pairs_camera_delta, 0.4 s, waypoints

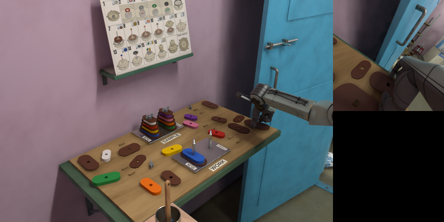R 436 66 1489, -9 83 56, 67 -36 65, 31, tips 21 22 132, 22 90 132, 8 52 85, -14 49 75. Base. Camera 777, -2 -89 -46

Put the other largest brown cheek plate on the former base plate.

position x=-16 y=-16 z=-22 rotation rx=+0.0 ry=+0.5 rz=+0.2 grip=-15 thumb thumb_x=+0 thumb_y=+7 thumb_z=-1 index index_x=+1 index_y=-7 index_z=-2 middle middle_x=+0 middle_y=+0 middle_z=-3 ring ring_x=+0 ring_y=+0 ring_z=-3
